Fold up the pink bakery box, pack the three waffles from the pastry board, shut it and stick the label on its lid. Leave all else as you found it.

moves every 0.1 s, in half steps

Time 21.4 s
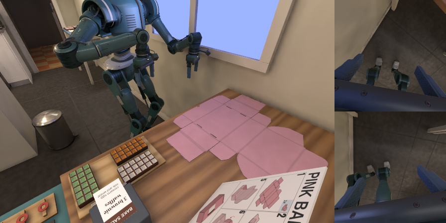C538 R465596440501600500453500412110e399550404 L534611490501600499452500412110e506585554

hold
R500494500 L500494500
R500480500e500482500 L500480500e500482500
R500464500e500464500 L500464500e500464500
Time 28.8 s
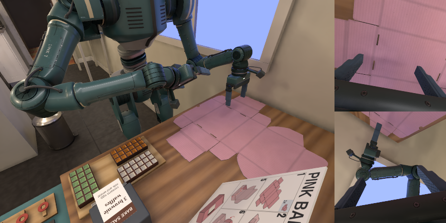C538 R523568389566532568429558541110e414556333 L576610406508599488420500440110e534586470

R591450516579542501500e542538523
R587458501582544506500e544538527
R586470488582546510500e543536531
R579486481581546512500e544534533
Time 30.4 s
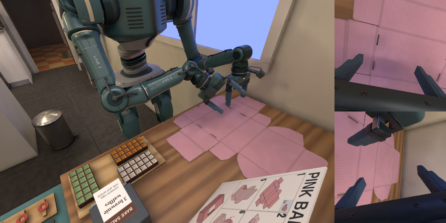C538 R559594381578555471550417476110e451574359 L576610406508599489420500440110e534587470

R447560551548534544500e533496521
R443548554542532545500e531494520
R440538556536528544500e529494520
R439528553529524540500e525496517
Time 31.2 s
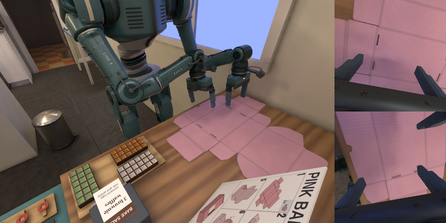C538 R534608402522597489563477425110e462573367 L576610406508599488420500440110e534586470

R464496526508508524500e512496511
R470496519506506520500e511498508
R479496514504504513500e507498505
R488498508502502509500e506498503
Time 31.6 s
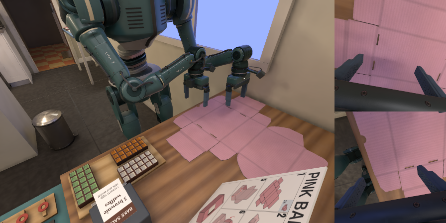C538 R528608407507599493561490422110e464572369 L576610406508599489420500440110e534586470

R495500503
R498500500
hold
hold
R500504500 L500506500502500500500
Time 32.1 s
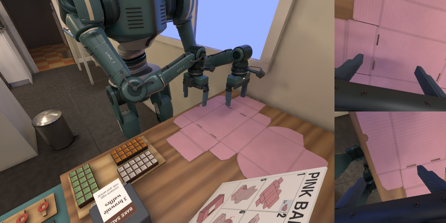C538 R527608407505600493561492422110e464572369 L576610406508599488420500440110e534586470

R502526502 L500536502507500504500
R504548503 L499566504513500509500
R504556503 L499580504514500511500
R504558503 L499578504512498511500
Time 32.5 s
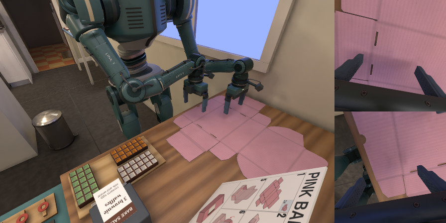C538 R528618408505600493561492421110e463574370 L576624407502600498420500439110e534586469

R504558503 L500558502509500506500
R503552505 L500536502
R501532504498500498500 L495530505502500500500
L492534509502500502500
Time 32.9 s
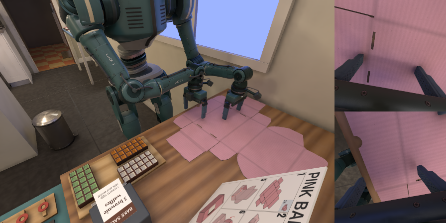C538 R528627409506600493561490422110e461575372 L576631407500600500420500439110e534586469

R500502500500500500500 L492532509
hold
L492532509506500503500
hold
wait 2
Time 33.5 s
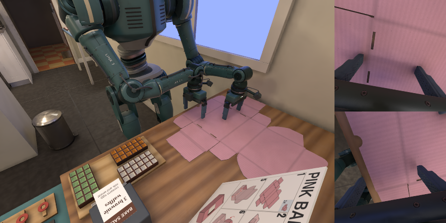C538 R528627409506600493561491422110e461575372 L576631407500600500420500439110e534586469

R504500499
hold
R504500499
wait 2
R503518496
R505534493
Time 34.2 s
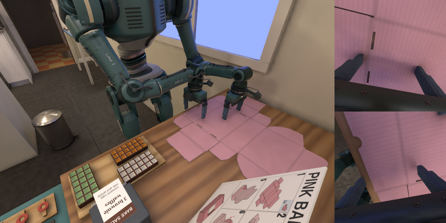C538 R529628408506600493561491421110e461575373 L576631407500600500420500439110e533587469

R511526486
R516512481
R519506477
R514496480
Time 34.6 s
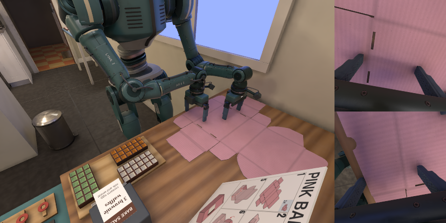C538 R530630407504600495562494422110e462575373 L576631407500600500420500439110e533586469

R511484486
R511472486
R513466484
R516466483
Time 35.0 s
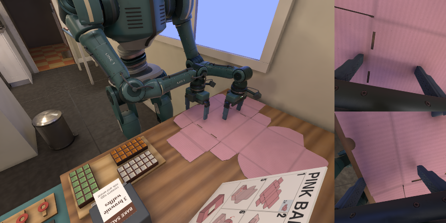C538 R530625406505600494562492422110e463574371 L576631407500600500421500439110e533587469

R518466481
R518470483
R504486503
R488510522
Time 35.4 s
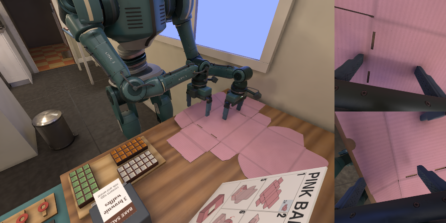C538 R531620405505600493562491422110e464573370 L576631407500600500421500439110e533587469

R481548525
R492570511
R505550493
R516514483
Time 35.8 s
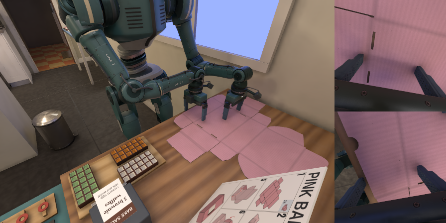C538 R529630408505600494562492422110e462576373 L576631407500600500421500439110e533586469

R519490477
R516472481
R516458481
R521456476
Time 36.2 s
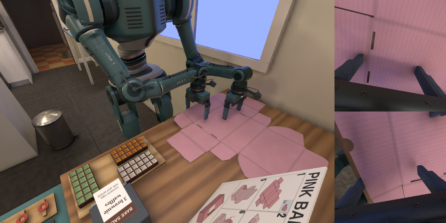C538 R531624405505600494562492422110e463574371 L576631407500600499421500439110e533587469

R527460469
R532464461498502498500
R537474456504502503500
R540488451509502506500
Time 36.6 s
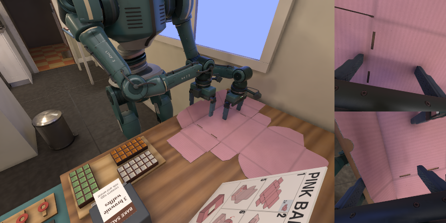C538 R535616400503600497562496422110e467570369 L576631407501600499421500439110e533587469

R538514452509502506500
R533536456507502505500
R523548468503502505500
R514550480
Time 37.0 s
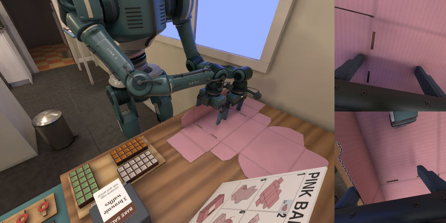C538 R542622392497600503561504421110e471567369 L576631407500600500421500439110e533587469

R508548491
R503542494500500500500
R501532496502500502500
R498522498504500503500
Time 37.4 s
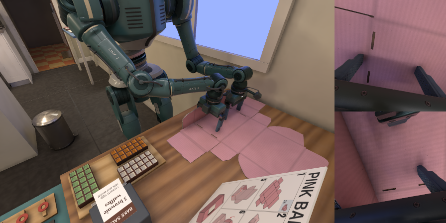C538 R542629391497600503561504421110e471567371 L576631407500600499421500439110e533587469

R498520500
R498520500505500505500
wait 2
R496520499
R496522499
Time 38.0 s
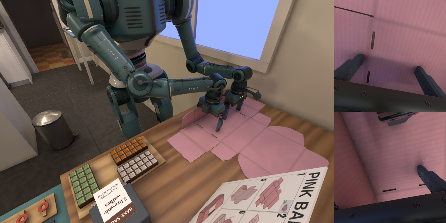C538 R542629391498600503561503421110e471568371 L576631407501600499421500439110e533587469

R494526499
R494528499
R492530498
hold
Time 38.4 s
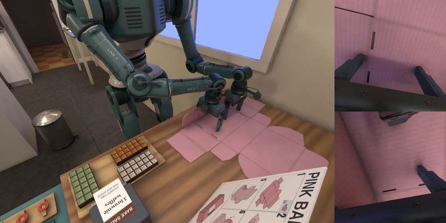C538 R542630391500600502561502421110e470568371 L576631407501600499421500439110e533586469

hold
R492530498 L498494518495502495460
L505456525486502487460
R492532500 L519418520477500481460
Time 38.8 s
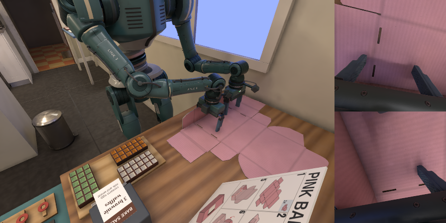C538 R542630391500600501561501421110e470569371 L576624411507599491421501439092e531587474

L521412518477500483460
L518422524479500484460
L515434536481500484460
L507458556486500489460
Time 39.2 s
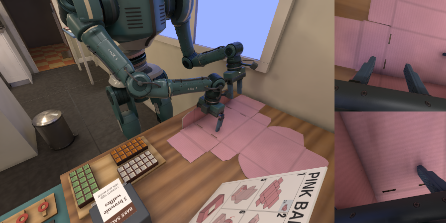C538 R542630391500600501561501421110e470568371 L579608418520595476421501439056e529587485

L501480576491500494460e462492568
L500492586494500497460
L498502585496500497460
L500520573496500497466
